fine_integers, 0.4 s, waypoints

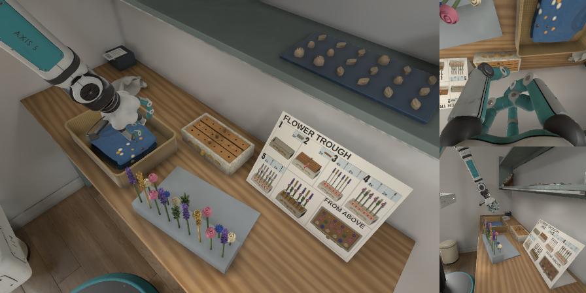R 525 155 296, 46 13 -88, 68 59 45, 39, tips 0 -22 146, -10 3 117, 18 25 147, -18 25 147, 20 7 91. Base. Camera 294 -403 847, 47 46 -76, 72 -70 2
52466,15482,29616,11910,24559,4692,3949,0,-2210,14648,-990,323,11656,1793,2466,14661,-1789,2488,14664,2048,682,9063,0,0,0

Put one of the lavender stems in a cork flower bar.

44725,16882,24438,10652,22046,-189,3950,0,-2226,14654,-1291,423,11155,1772,2403,14660,-1787,2500,14659,1995,693,9363,-18,-23,1
